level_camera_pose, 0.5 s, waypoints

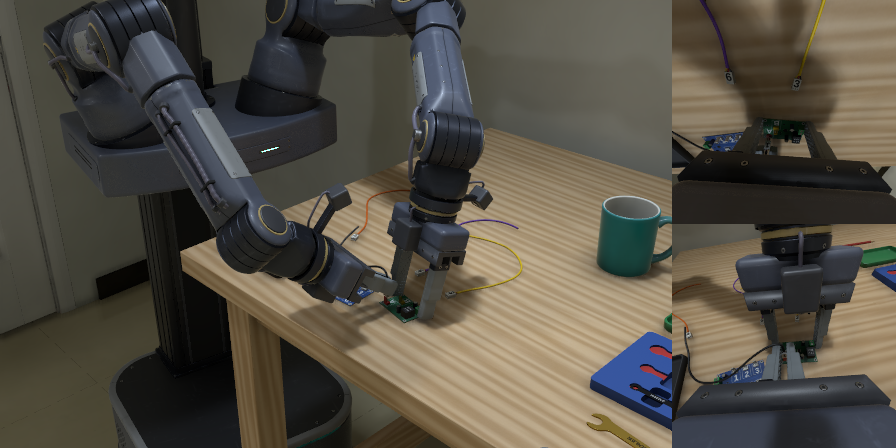R 49 565 943, 71 56 42, 51 0 -86, 7. L 86 588 941, -22 97 -13, 51 0 -86, 59. Camera 602, -1 45 89, 100 3 0
R512641486571556542551500414007 L522647485478597487551500414059

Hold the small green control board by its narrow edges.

R512642486571556542551500414000 L522647485478597487551500414049
